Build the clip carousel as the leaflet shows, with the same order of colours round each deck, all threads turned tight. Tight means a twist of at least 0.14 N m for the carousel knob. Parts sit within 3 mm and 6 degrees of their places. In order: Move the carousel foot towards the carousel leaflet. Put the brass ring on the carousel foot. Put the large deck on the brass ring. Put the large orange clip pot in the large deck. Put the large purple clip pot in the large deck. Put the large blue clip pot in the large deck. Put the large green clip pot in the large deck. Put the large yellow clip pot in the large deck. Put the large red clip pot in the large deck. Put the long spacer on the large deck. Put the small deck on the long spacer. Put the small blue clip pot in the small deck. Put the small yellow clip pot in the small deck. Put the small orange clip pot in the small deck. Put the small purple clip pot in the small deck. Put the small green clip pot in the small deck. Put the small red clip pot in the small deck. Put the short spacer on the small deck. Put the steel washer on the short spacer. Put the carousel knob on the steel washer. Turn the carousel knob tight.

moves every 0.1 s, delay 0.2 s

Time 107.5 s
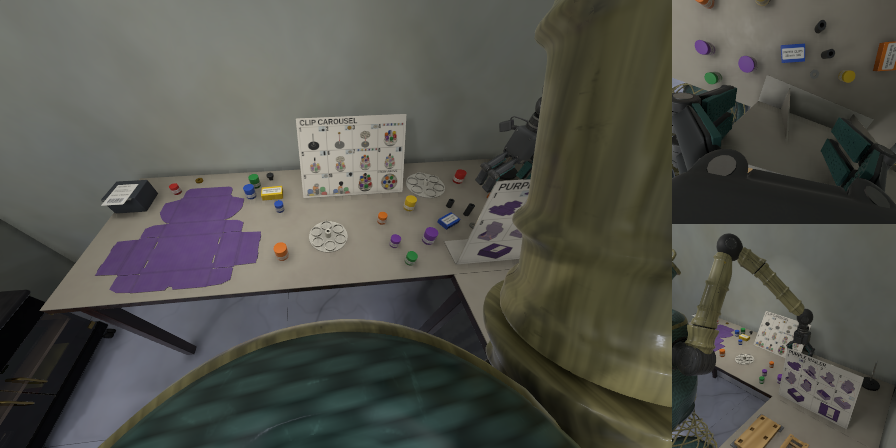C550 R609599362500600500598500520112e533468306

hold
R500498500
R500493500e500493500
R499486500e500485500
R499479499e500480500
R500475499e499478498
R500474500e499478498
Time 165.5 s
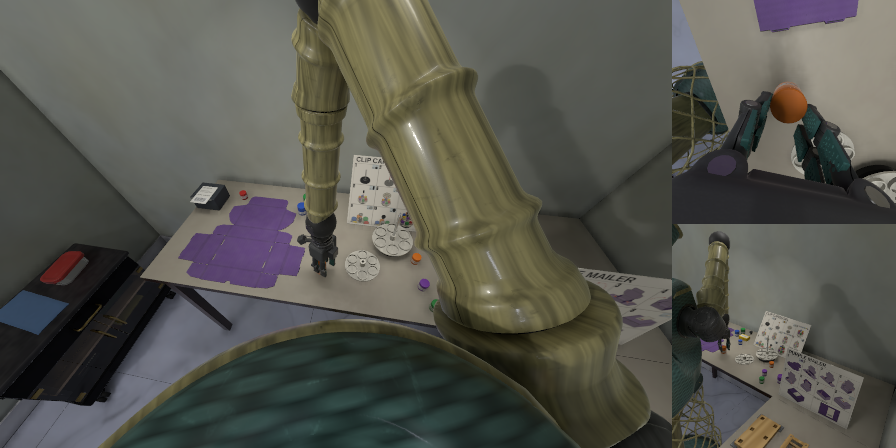C550 R491677352500600500553500585041e504501335

R532491541500490500500
R530493541501490500500
R531495541501490500500
R532495541500490500500
R533495541500490500500
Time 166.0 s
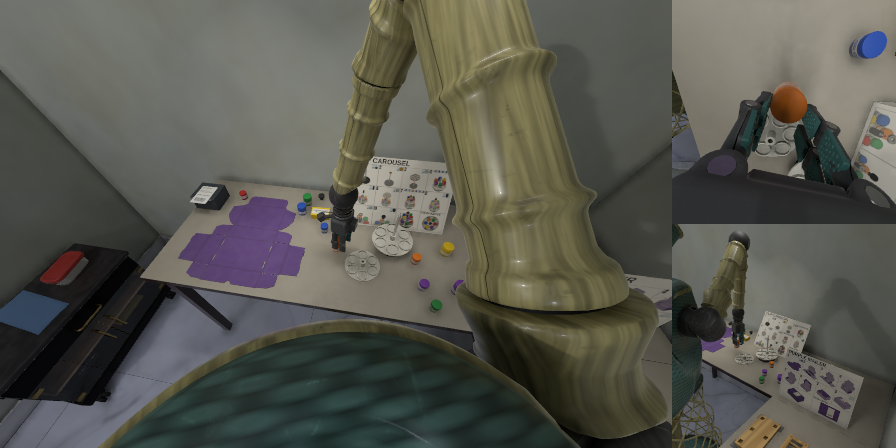C550 R508672374500600500536500593041e531500343

R533495541501490500500
R535495538501490500500
R537495534501489499500
R541495529501489500500
R545495525500489500500
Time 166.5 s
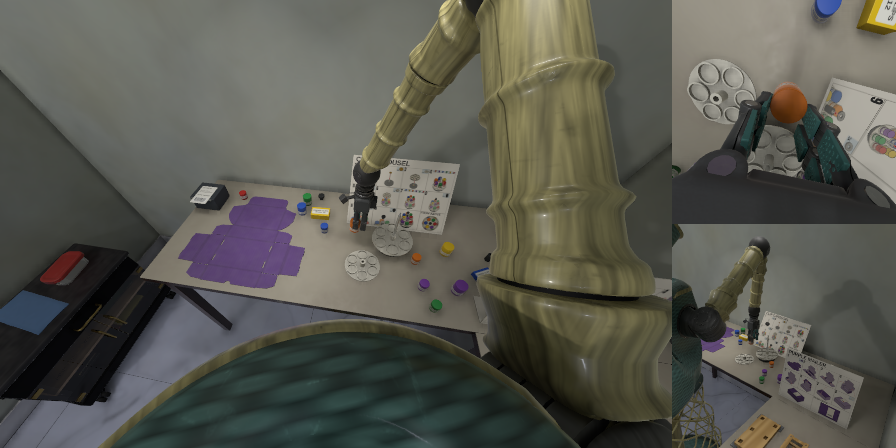C550 R525670393500600500519500598041e553504348

R549495516500489500500
R550495508501489500500
R549496500501490500500
R545499495500491499500
R534506495500493499500
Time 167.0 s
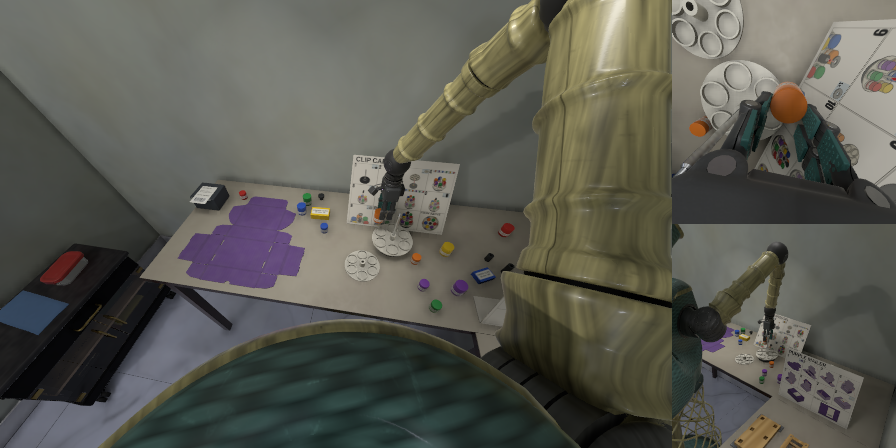C550 R551667403499600500497500600041e580508347

R520513496500495499500
R509515498
R502513500500500500500
R500506499
R499502499
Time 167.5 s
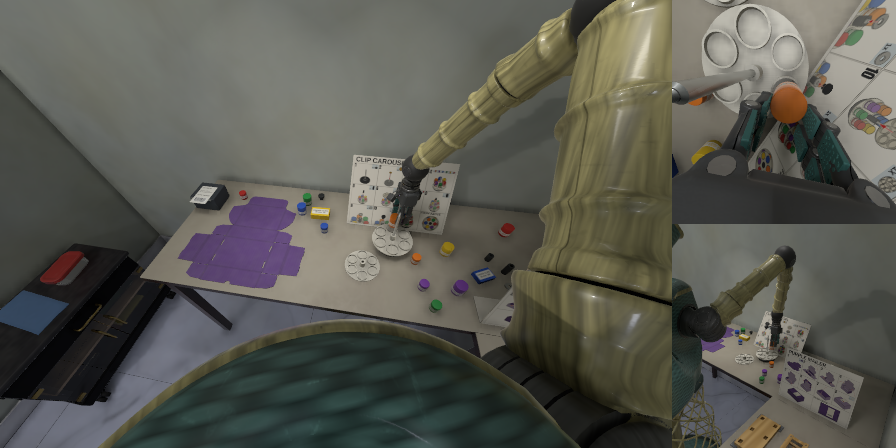C550 R564673401500600500488500599041e592512346

hold
hold
hold
hold
R499501498
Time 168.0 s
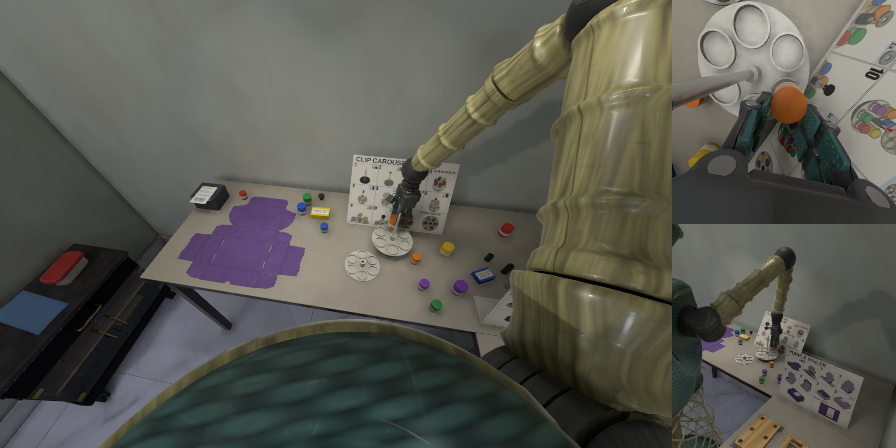C550 R564674401500600500488500599041e592513346

R499503497
R499505498
R499505499
R499505500
R500504500
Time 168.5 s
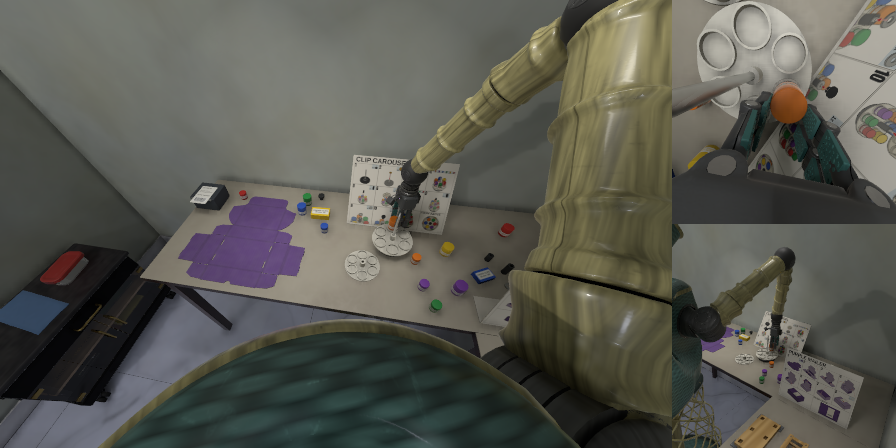C550 R564676400500600500488500599041e591513347

hold
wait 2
R499500499
R499500500500500500510
R499500500500500500508
hold
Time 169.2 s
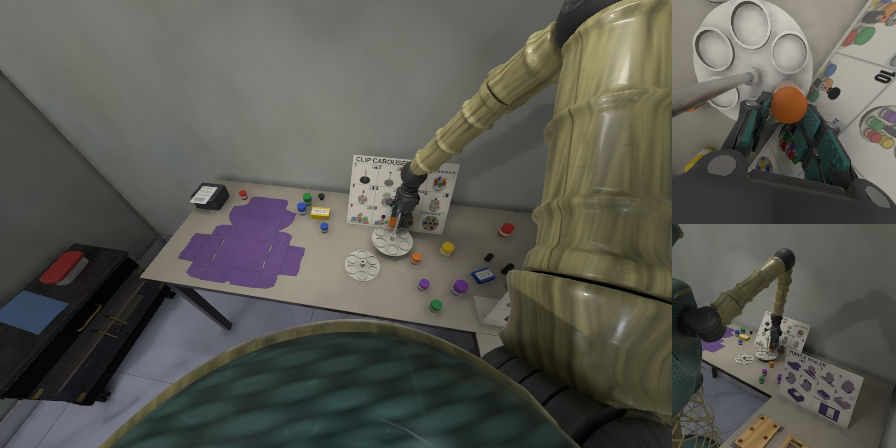C550 R564677400500600500488500599041e591515348

hold
hold
hold
R500489499
R501480499500501500513
R508480495500506500500
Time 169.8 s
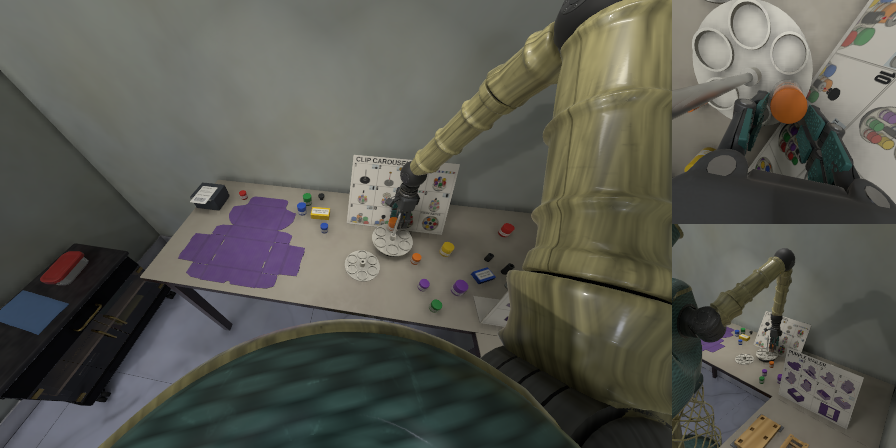C550 R564677400500600500488500599049e591515348

R515487490500512500500
R520493488500517500500
R523497487500518500500
R523499486500518499500
R523500485499519499500
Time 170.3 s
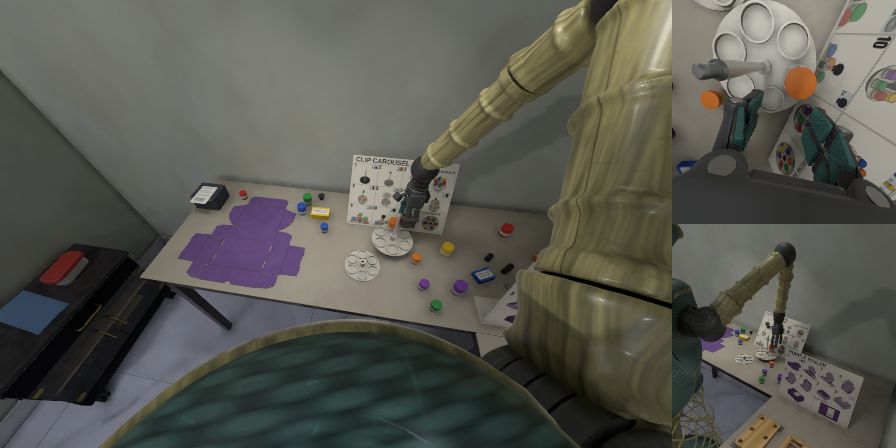C550 R572669395499600500511500599062e594506341

R522499486500519500500
R522500486500519500500
R522500485499519500500
R520500485500518500500
R519500484500518499500
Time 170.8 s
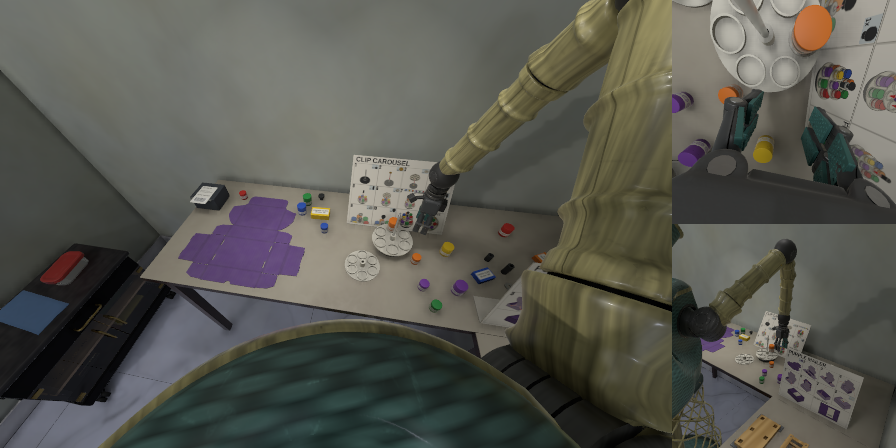C550 R585670387499600500546500589062e596503338

R517500483500519499500
R516500482499519500500
R515500481499518500500
R515500481500518500500
R513500481500519499500
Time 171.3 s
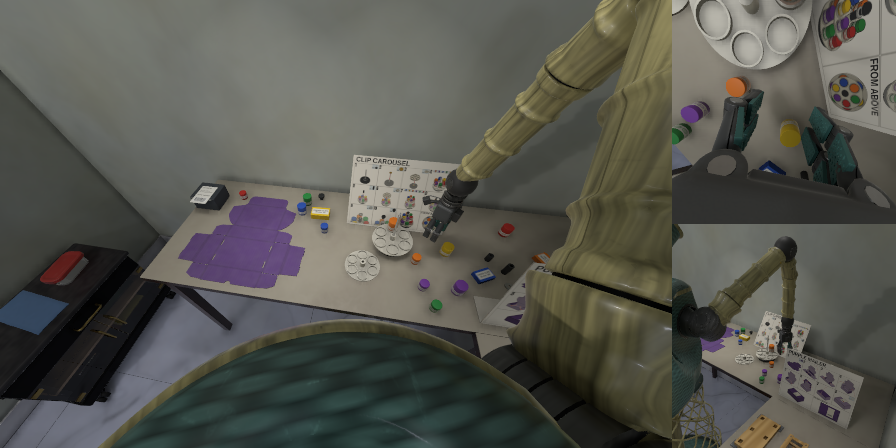C550 R594670379499600500572500570062e597500335

R511500480500519499500
R510500479500518500500
R509500478499518500500
R509500477499519500500
R507500477500519500500
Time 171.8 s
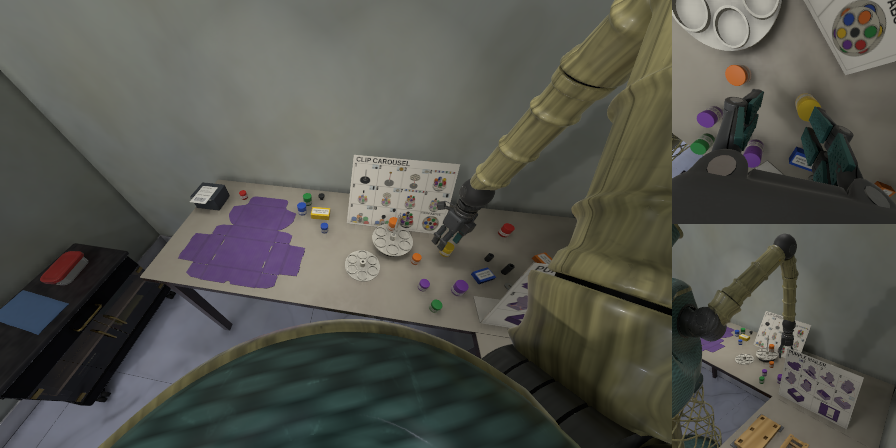C550 R601670368500600501592500540062e597498333

R505500476500518500500
R505500475500518499500
R504500474499519500500
R502500474499519500500
R501500474500518500500
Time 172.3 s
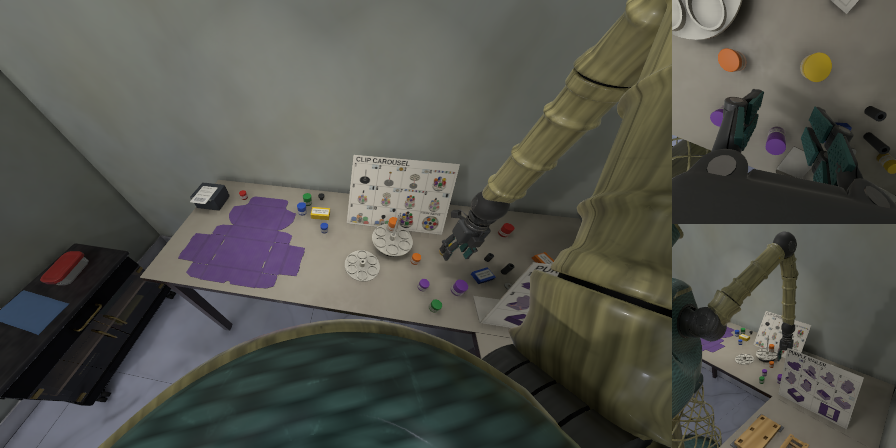C550 R604670355500600501600500505062e597495331

R501500473500518500500
R501500473500519500500
R501502473499519500500
R501503473499518500500
R502505474500516500500
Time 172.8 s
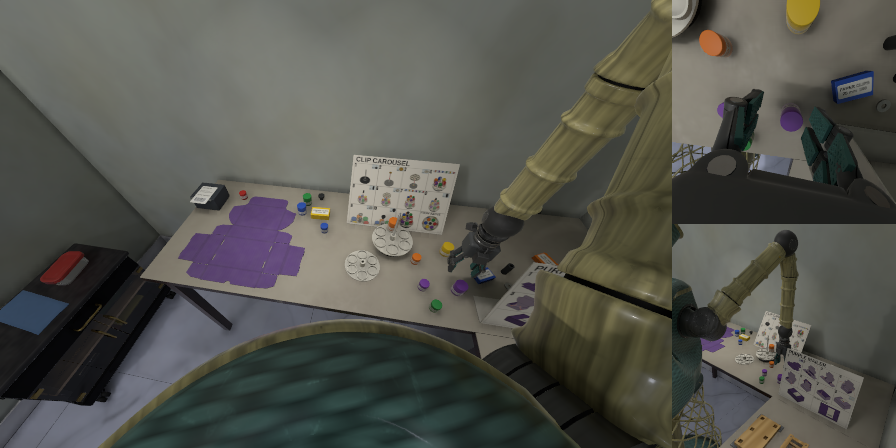C550 R605671338500600500594501466062e600494327

R502507478500514500500
R501511486499509500500
R501514494
R500510499
R500503500
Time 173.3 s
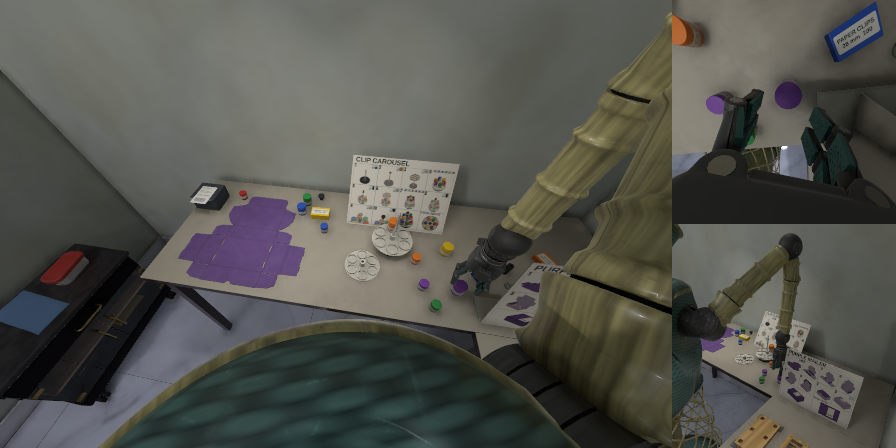C550 R606675329499600500585500447062e606496327

hold
hold
hold
hold
hold
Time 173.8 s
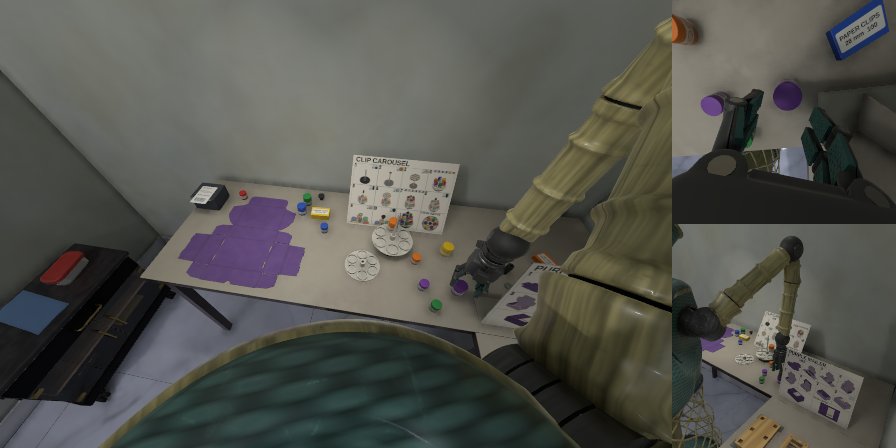C550 R607677329500600500585500447062e607499328

hold
hold
hold
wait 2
R499506500
R499513500
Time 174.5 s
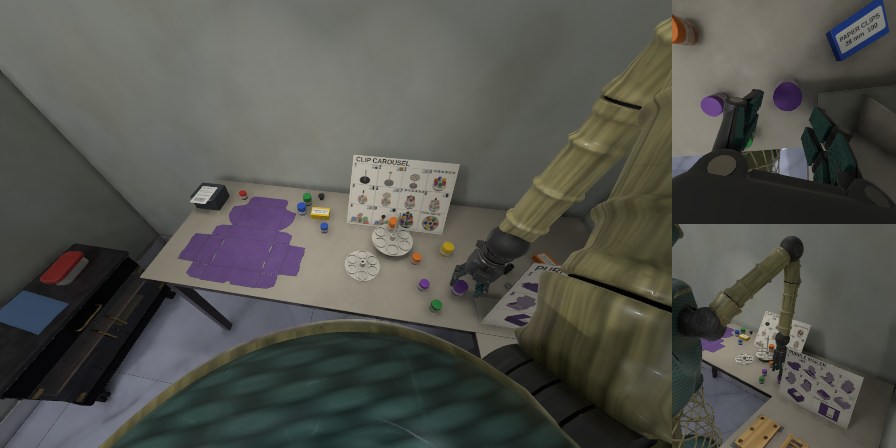C550 R607677329500600500585500447062e607499328

R499518500
R500518500
R500514499
R499508499
R499504499
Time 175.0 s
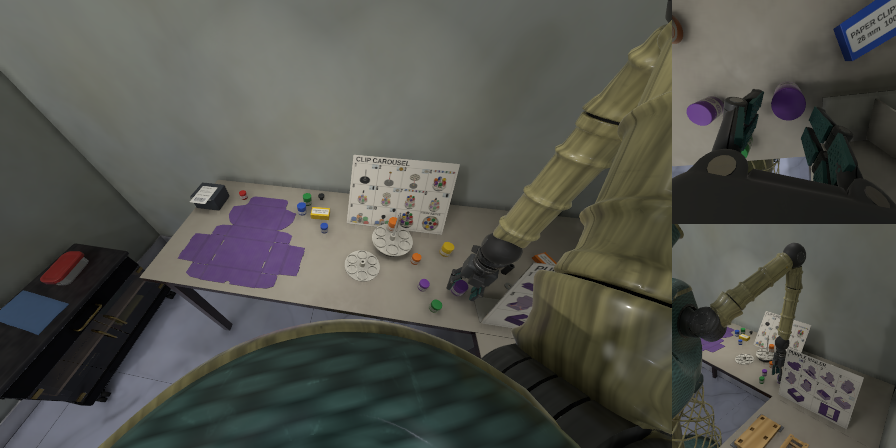C550 R606685329500600499585500447062e610507333

hold
hold
R500499500501501500475
hold
R499499500500500500500
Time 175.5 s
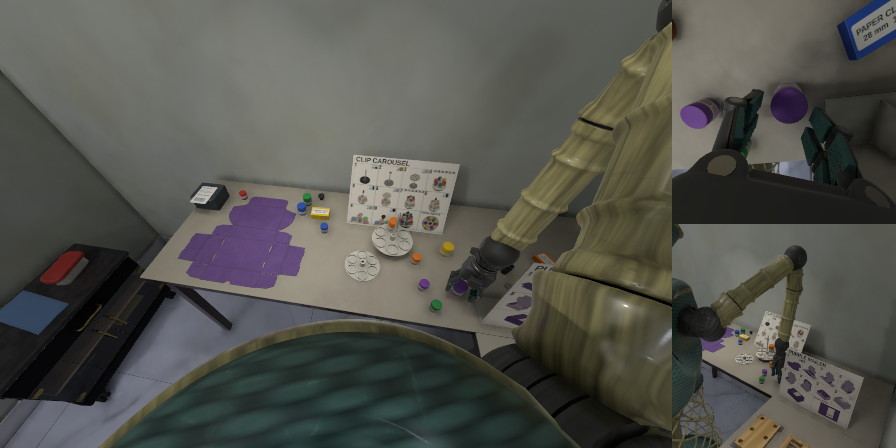C550 R606686329500600500585500447060e611509334

hold
hold
hold
hold
R500491500
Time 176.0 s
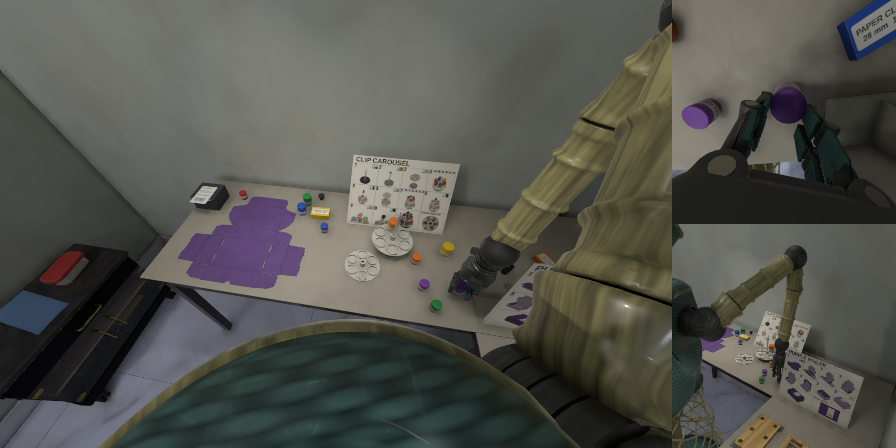C550 R606686329500600500585500447041e611509334

R497482502
R487477507500501499500
R476476513500503499500
R465480519500505500500
R458486521500506500500
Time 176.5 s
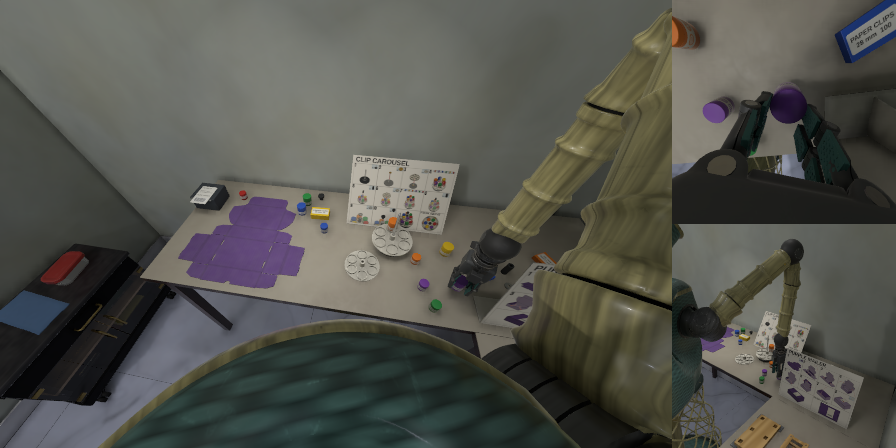C550 R601677332500600500584500445041e601500332

R455491521500506500500
R454493521500506501500
R454494521500507501500
R454495521500507501500
R455495523500507501500
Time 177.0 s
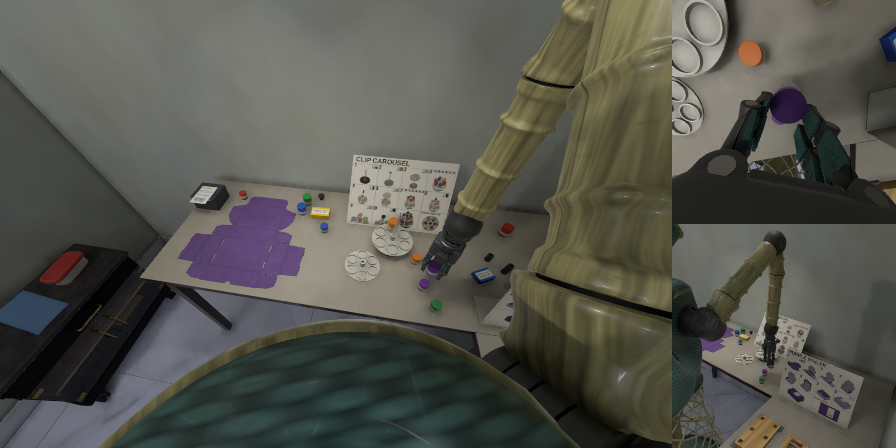C550 R577672344500600500576500435041e576494338

R455495524500507500500
R457495526500507500500
R459495529501507501500
R463494534501507501500
R469495538500508501500
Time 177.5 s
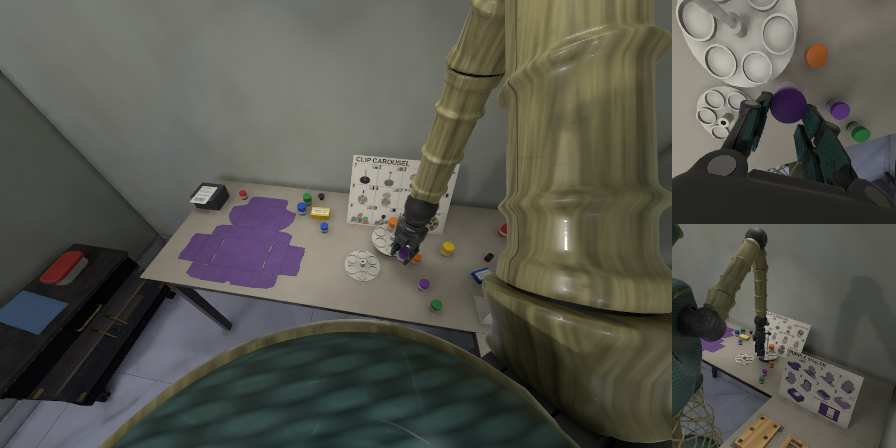C550 R555670356501600500568499427041e553493340

R477496543500508500500
R484496547500507500500
R492497547501507500500
R498500544501506500500
R501507533501504500500
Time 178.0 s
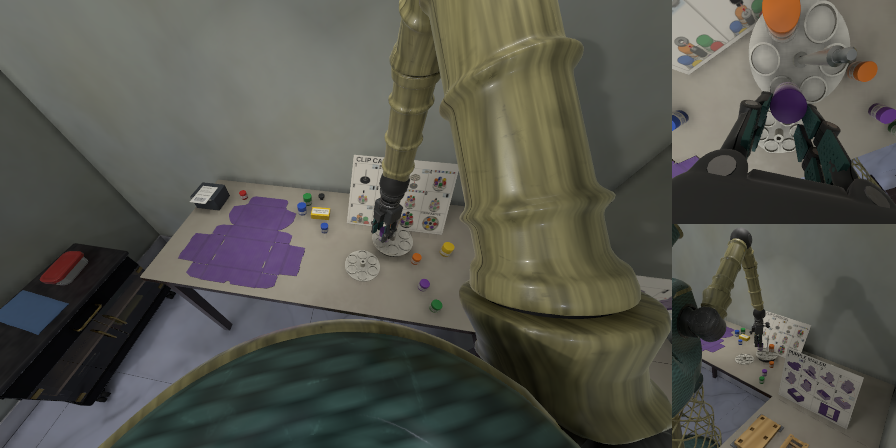C550 R542667379500600499557499418041e530496340

R500513520501503500500
R500515508
R500512501
R501506500
R500502500
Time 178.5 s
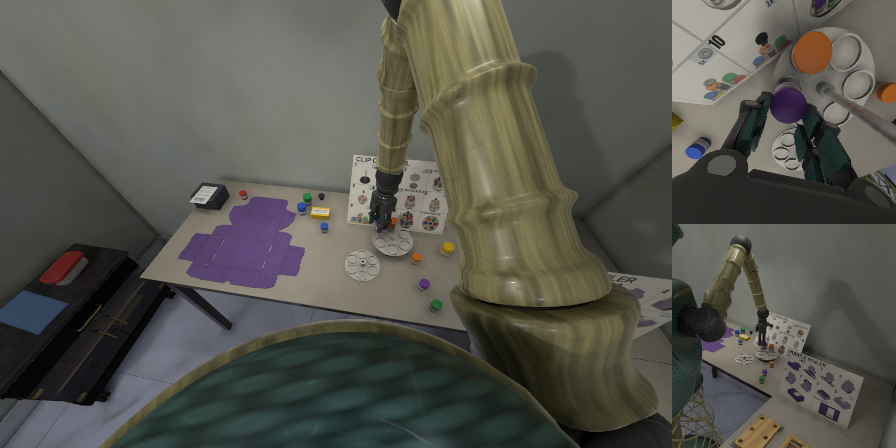C550 R541673392500600500551500414041e526506346

hold
hold
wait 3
R501499499
hold
hold
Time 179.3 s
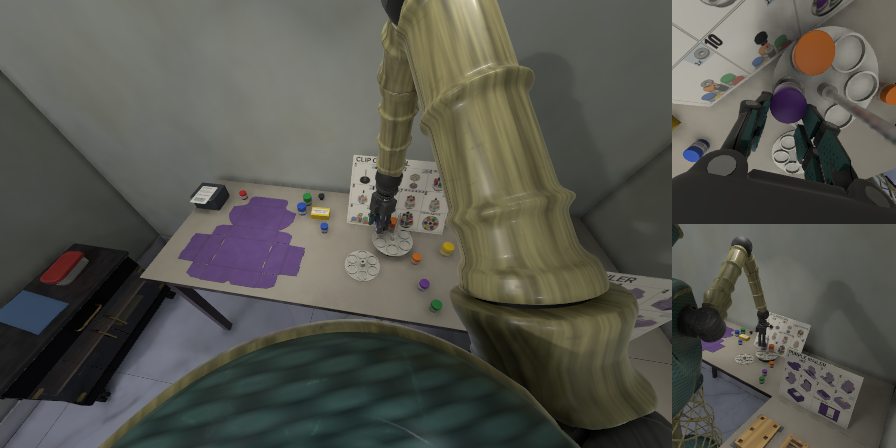C550 R541674392500600500552500414041e526506346

R500500500
hold
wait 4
R501503501
R502505501
R502507500
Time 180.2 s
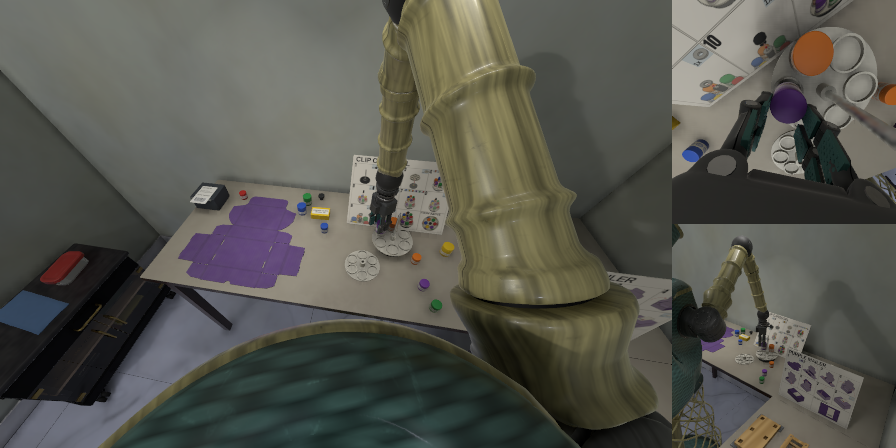C550 R542675392500600500552500414041e527506347

R500506500
R499503500
hold
R500500499
hold
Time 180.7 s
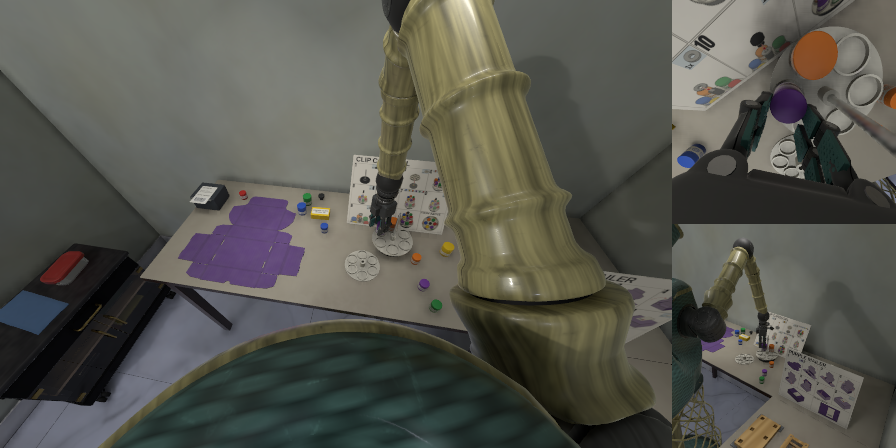C550 R542677392500600500552500414041e527508348

R500500500500500500510
R500499500500500500508
hold
hold
hold
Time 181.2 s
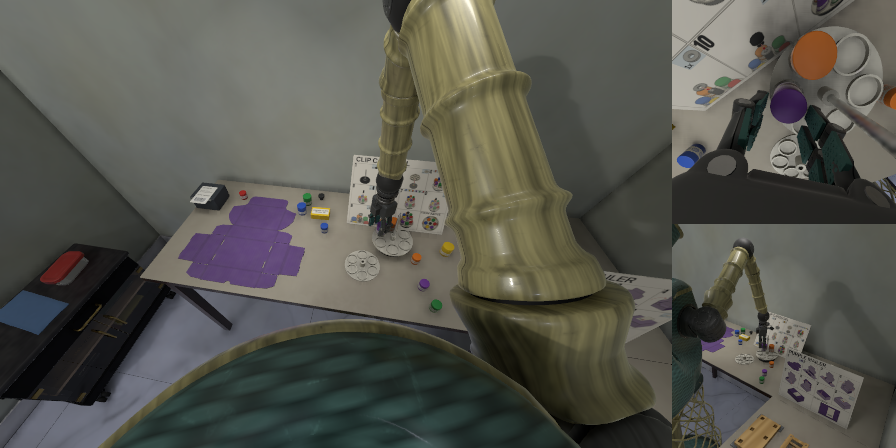C550 R542677392500600500552500414049e528508348

hold
R499491500
R497482501500500500513
R485480506500501500500
R471486512499502500500
R460492518499503500500
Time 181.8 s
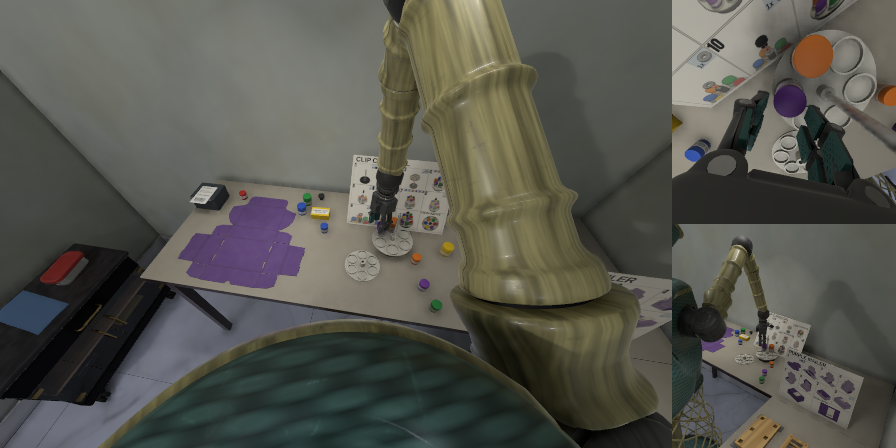C550 R539671393500600501551501414060e524505345

R454497520500503500500
R452500520500503500500
R452501520500503500500
R452501520501503500500e478512498
R452501521501504500500e493508502
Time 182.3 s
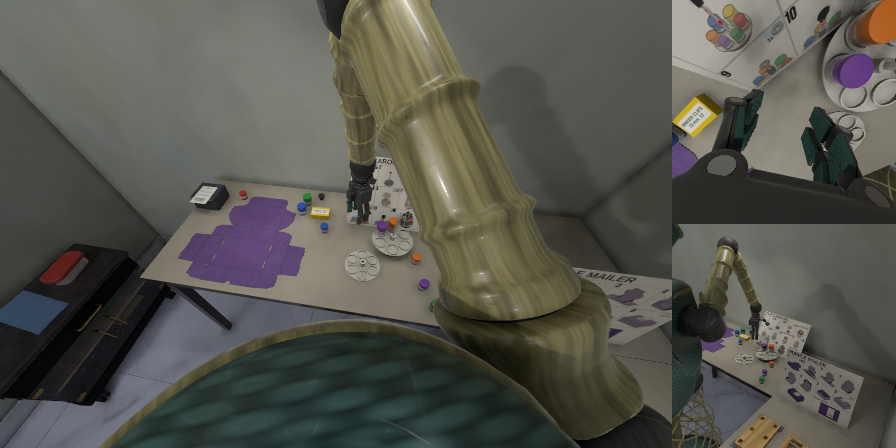C550 R515669404500600499546499411062e502511341

R453500521500504501500e498509505
R453501520500503501500e499511506
R452500521501503500500e500512507
R452500521501503500500e499514508
R453501520500503501500e496517508
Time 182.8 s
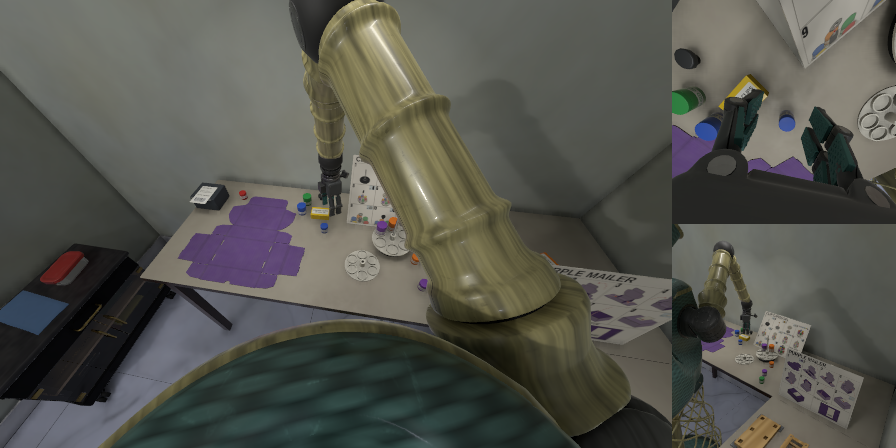C550 R489670415501600500540500408062e499516343

R453501520500503501500e498519510
R454502520501504501500e497521510
R456502520501504501500e496523510
R460506517e495526510
R467509514500502500500e499526511
